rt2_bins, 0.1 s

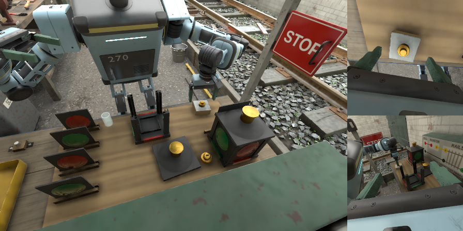R 312 -256 352, 37 92 -15, 93 -37 5, 110. L 402 279 90, 1 2 -100, -21 -98 -2, 104. Base. Camera 883 -55 578, -63 25 -73, 34 94 3

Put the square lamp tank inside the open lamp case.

0 128 128 128 128 128 128 0 128 129 125 127 128 128 14 128 128 128
